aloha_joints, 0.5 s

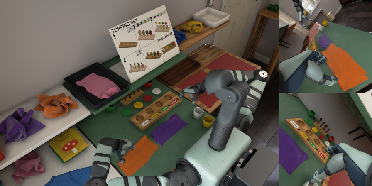R joints 158 75 42 140 72 8 -29, 401 -302 180, 0 0 -100, 100 -1 0, 81, tips 13 -11 103, 18 87 105, 3 90 106, -10 91 103. L joints 120 60 55 118 40 -24 -109, 411 175 106, 0 -1 -100, -11 99 -1, 57, tips 13 -5 105, 18 -75 105, 3 -75 105, -10 -75 102. Torso joints 670. Base. Camera -126 573 1165, 54 -49 -69, -68 -73 -1
[2.087, 1.049, 0.957, 2.059, 0.692, -0.421, -1.894, 0.71, 0.013, -0.005, 0.105, 0.018, -0.075, 0.105, 0.003, -0.075, 0.105, -0.010, -0.075, 0.102, 2.760, 1.302, 0.727, 2.436, 1.263, 0.147, -0.511, 1.00, 0.013, -0.011, 0.103, 0.018, 0.087, 0.105, 0.003, 0.090, 0.106, -0.010, 0.091, 0.103, 0.670, 0.000, 0.000, 0.000]

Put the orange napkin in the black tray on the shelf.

[1.989, 1.008, 0.889, 2.007, 0.622, -0.424, -2.054, 0.72, 0.013, -0.004, 0.105, 0.018, -0.075, 0.105, 0.003, -0.075, 0.105, -0.010, -0.075, 0.102, 2.760, 1.303, 0.727, 2.436, 1.263, 0.147, -0.511, 1.00, 0.013, -0.010, 0.104, 0.018, 0.089, 0.105, 0.003, 0.089, 0.105, -0.010, 0.091, 0.103, 0.670, 0.000, 0.000, 0.000]
